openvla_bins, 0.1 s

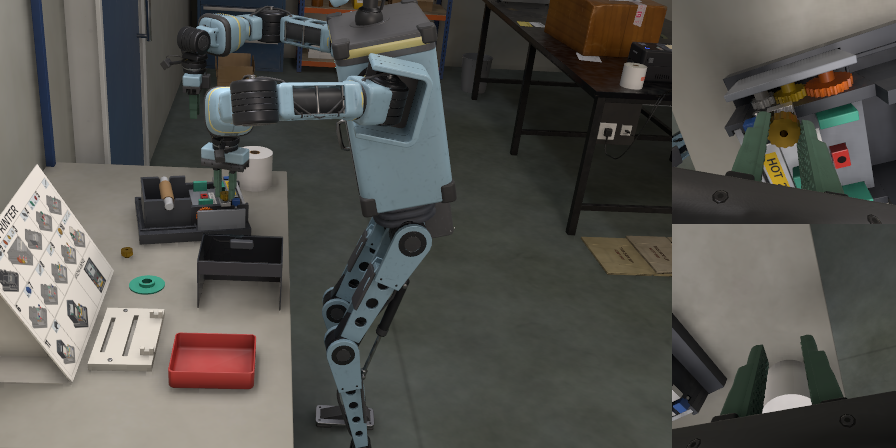R -408 -322 2323, -7 89 44, 0 -44 90, 30. L -281 -79 2044, -7 90 43, -96 -17 21, 25. Base. Camera 959, 7 -90 -44

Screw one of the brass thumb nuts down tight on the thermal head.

128 128 128 128 128 128 69 128 128 128 125 168 148 0 128 128 128
